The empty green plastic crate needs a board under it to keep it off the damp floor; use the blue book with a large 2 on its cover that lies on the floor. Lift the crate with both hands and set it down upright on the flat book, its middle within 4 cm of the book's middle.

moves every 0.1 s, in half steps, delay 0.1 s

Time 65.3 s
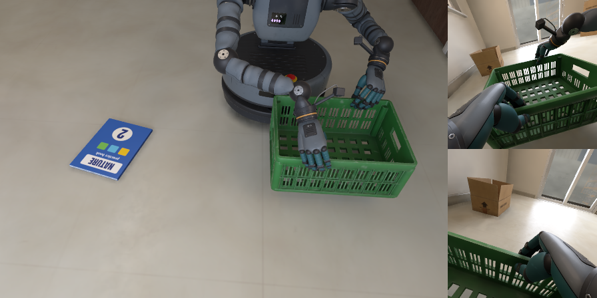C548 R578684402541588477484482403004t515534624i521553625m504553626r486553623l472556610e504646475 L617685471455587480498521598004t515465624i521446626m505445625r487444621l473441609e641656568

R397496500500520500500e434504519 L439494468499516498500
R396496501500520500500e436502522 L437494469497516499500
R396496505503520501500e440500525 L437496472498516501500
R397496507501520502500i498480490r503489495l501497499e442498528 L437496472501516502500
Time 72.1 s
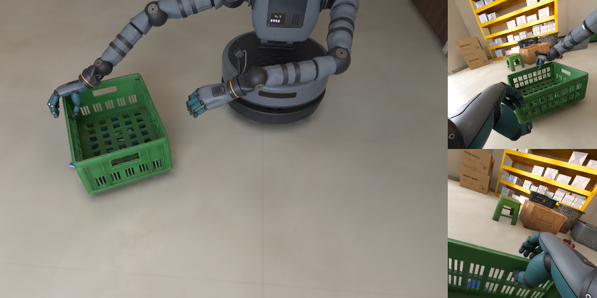C548 R363698469473588462408465484035t515522624i521573625m504572625r487573622l472575609e447633525 L485676457461586533589527537037t515479624i521428625m504428625r488427622l472426609e589640466

R495498503
R507494503t500504500
R508492502
Rt500501500
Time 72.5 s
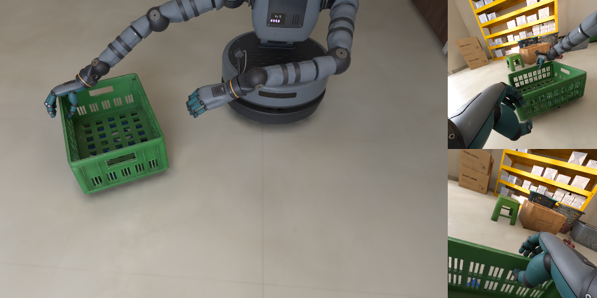C548 R361698470472588462408465484032t514525624i521573625m504572625r487573622l472575609e448635523 L485676457461586533589527537037t515479624i521428625m504428625r488427622l472426609e589640466

Rt500499500
hold
R503498501t500497500
Rt501497500
R506498501
hold
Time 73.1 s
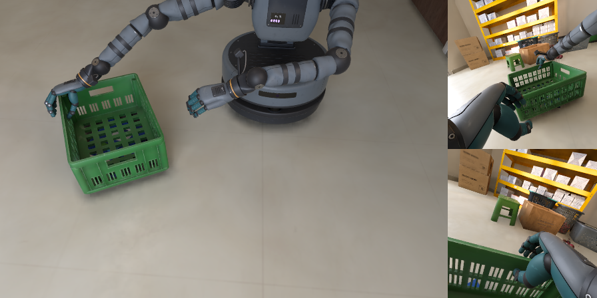C548 R362697470472588462408464485034t514523624i521573625m504572625r487573622l472575609e448634524 L485676457461586533589527537037t515479624i521428625m504428625r488427622l472426609e589640466

Rt500499500
R503498501 L503498501
hold
hold
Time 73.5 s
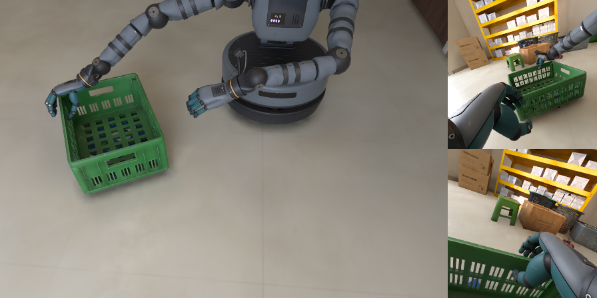C548 R362697470472588462408464485036t515522624i521573625m504572625r487573622l472575609e447634525 L485676457461586533589527537037t515479624i521428625m504428625r488427622l472426609e590640466

R503478501t500498500i500501500m500502500r500502500l500502500
R503456501
R501440502
R503436501
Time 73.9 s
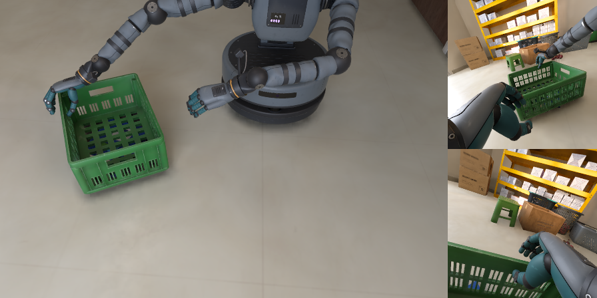C548 R362694470472588462408464485037t515521624i521573625m504573625r487574622l472576609e446629527 L485676457461586533589527537037t515479624i521428625m504428625r488427622l472426609e590640466

R502430503
R502430503
R503440501500498500500
R503456501
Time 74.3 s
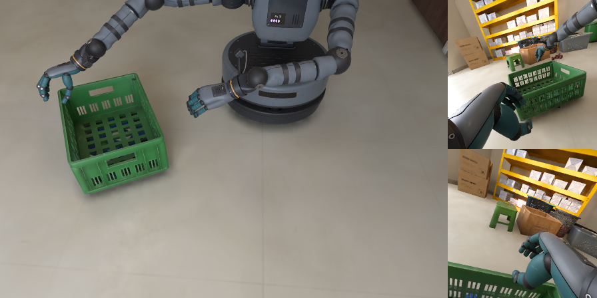C548 R362678470472588462408464485039t515520624i521574625m504574625r487575622l472577609e444621534 L485676457461586533589527537037t515479624i521428625m504428625r488427622l472426609e590640466

R503476501
hold
hold
hold
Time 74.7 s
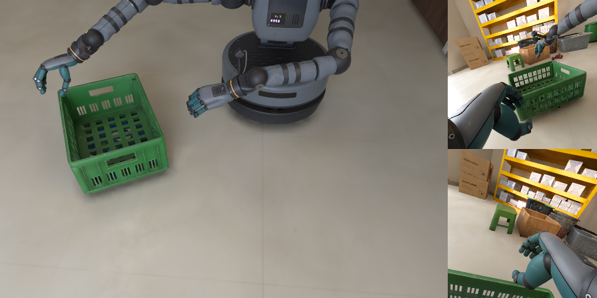C548 R363672470473588462408465484039t515520624i521574625m504574625r487575622l472577609e444619537 L485676457461586533589527537037t515479624i521428625m504428625r488427622l472426609e590640466

hold
hold
R500496500
hold
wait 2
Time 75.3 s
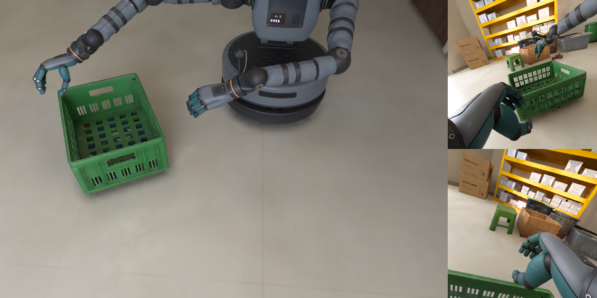C548 R362672470473588462408465484039t515520624i521574625m504574625r487575622l472577609e444619537 L485676457461586533589527537037t515479624i521428625m504428625r488427622l472426609e590640466

hold
hold
hold
hold
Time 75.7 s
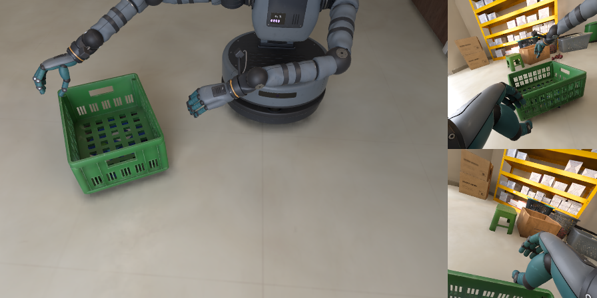C548 R362672470473588462408464484039t515520624i521574625m504574625r487575622l472577609e444619537 L485676457461586533589527537037t515479624i521428625m504428625r488427622l472426609e590640466

hold
hold
hold
hold
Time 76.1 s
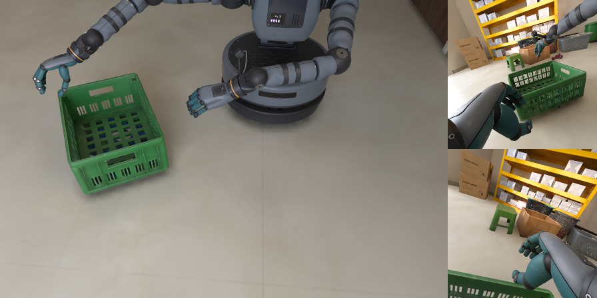C548 R362672470473588462408464484039t515520624i521574625m504574625r487575622l472577609e444619537 L485676457461586533589527537037t515479624i521428625m504428625r488427622l472426609e590640466

done
